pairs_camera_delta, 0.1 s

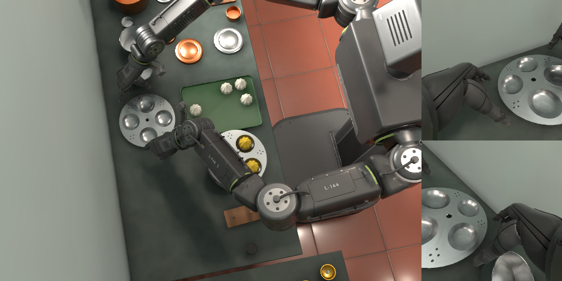R -233 -143 1463, 10 45 89, -89 44 -12, 55, tips 12 -7 104, 13 85 105, 6 37 62, -8 34 56, -18 33 50. L -148 4 1407, -13 -1 99, 90 -43 11, 56, tips 13 7 104, 13 -86 105, 6 -37 62, -8 -34 55, -18 -32 50. Base. Camera 1402, 0 -27 -96

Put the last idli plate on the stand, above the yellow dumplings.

R: position x=+0 y=+0 z=-1 rotation rx=+0.1 ry=+0.0 rz=+0.0 grip=+1 thumb thumb_x=+0 thumb_y=+0 thumb_z=+1 index index_x=+0 index_y=+1 index_z=+0 middle middle_x=+0 middle_y=+0 middle_z=+0 ring ring_x=+0 ring_y=+0 ring_z=+0 little little_x=+0 little_y=+0 little_z=+0 | L: position x=-7 y=-1 z=+14 rotation rx=-0.3 ry=-0.6 rz=-0.2 grip=+1 thumb thumb_x=+0 thumb_y=+0 thumb_z=+0 index index_x=+0 index_y=+0 index_z=+0 middle middle_x=+0 middle_y=+0 middle_z=+0 ring ring_x=+0 ring_y=+0 ring_z=-1 little little_x=+0 little_y=+0 little_z=+0 | base forward=+0 left=+0 turn_left=+0.0
